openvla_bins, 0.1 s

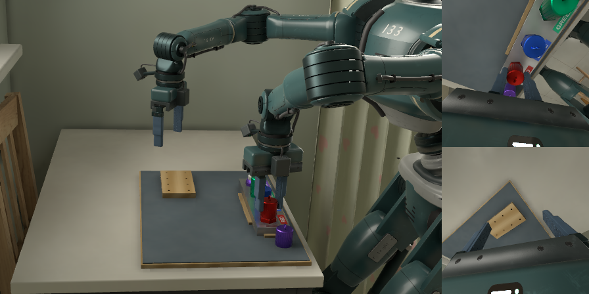R -125 -31 1580, -5 94 34, 31 -31 90, 110. L 98 115 1353, -5 94 33, 93 -8 36, 32. Base. Camera 622, 5 -94 -33

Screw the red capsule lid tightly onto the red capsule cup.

128 128 128 128 128 128 255 128 128 128 128 123 126 110 128 128 128
